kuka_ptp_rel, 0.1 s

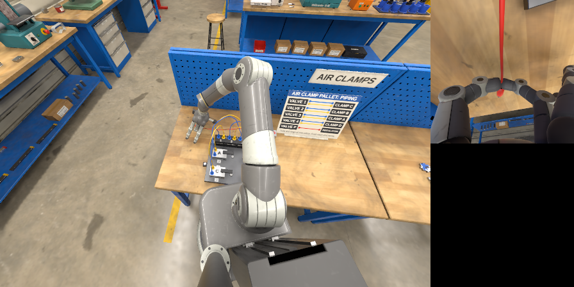R joints 11 59 26 91 -32 34 -130, 668 131 35, 8 19 -98, -81 59 5, 0, tips 0 -14 158, 30 117 164, 0 6 161, -30 116 164. Torso joints 880. Base. Camera 7 144 894, 51 -10 -85, -19 -98 0

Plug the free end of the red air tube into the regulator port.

PTP_REL {A1 0.12, A2 -0.68, A3 0.25, A4 0.25, A5 0.05, A6 0.51, A7 -0.10}
GRIP(0.2)
